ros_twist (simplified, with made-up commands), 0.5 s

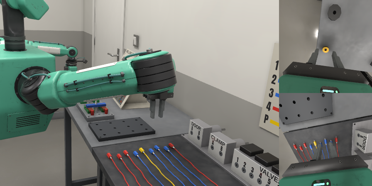R 492 -319 135, 0 0 -100, 98 -20 0, 26. L 512 554 38, 0 0 -100, -20 -98 0, 47. Base. Camera -220 -1151 549, 57 77 -29, 81 -58 6

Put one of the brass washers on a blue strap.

right_twist: {linear: {x: 0.000, y: 0.000, z: 0.000}, angular: {x: 0.00, y: 0.00, z: 0.00}}
right_gripper: {position: 0.026}
left_twist: {linear: {x: 0.003, y: -0.003, z: -0.030}, angular: {x: 0.00, y: 0.00, z: 0.00}}
left_gripper: {position: 0.047}
cmd_vel: {linear: {x: 0.000, y: 0.000}, angular: {z: 0.000}}
